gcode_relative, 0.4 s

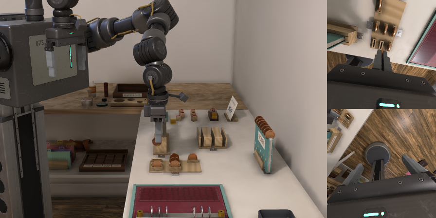R 352 -160 342, 0 0 -100, 0 -100 0, 110. L 544 35 101, 1 0 -100, 52 -85 0, 3. Camera 1223 -1036 570, -50 82 -28, 85 52 0

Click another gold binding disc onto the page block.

T2 G91 G1 X-20.1 Y37.3 Z57.0 A0.0 B0.0 C0.0 S0.1
